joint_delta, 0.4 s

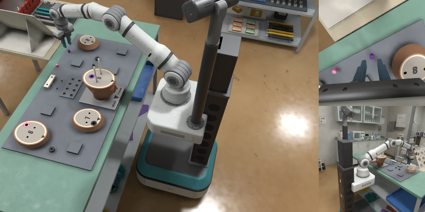R joints 12 54 55 0 70 10, 752 -151 75, 0 0 -100, -38 -93 0, 25. Torso joints 415. Base. Camera -98 1051 1293, 14 -59 -79, -96 -26 3

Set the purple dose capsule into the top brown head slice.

R500501504500495498500
